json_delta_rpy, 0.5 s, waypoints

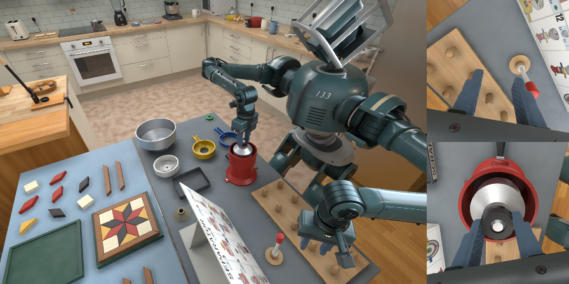R 330 -89 209, 0 0 -100, -96 -28 0, 36. L 420 360 203, 1 -1 -100, 71 -71 1, 38. Base. Camera 751 469 779, -35 -69 -64, -88 47 -4

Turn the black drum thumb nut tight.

{"right": {"position": {"x": 0.0, "y": 0.0, "z": 1.0}, "rotation": {"roll": 0.1, "pitch": -0.2, "yaw": 11.2}, "grip": 0.46}, "left": {"position": {"x": 0.2, "y": 0.2, "z": -0.3}, "rotation": {"roll": 0.1, "pitch": 0.0, "yaw": 0.1}}, "base": {"forward": -0.4, "left": -0.1, "turn_left": 0.0}}
